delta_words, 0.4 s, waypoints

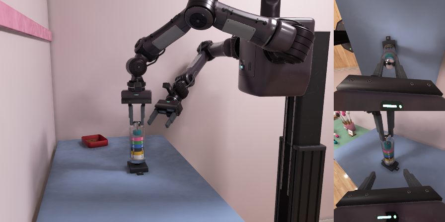R -33 296 1307, -44 57 -69, -84 0 54, 80. L -112 263 1181, 0 100 0, -100 0 -6, 30. Base. Camera 452, 0 18 98, 100 -1 0

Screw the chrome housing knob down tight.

R right 0 L away 1 cw 51 close 30 B500500500
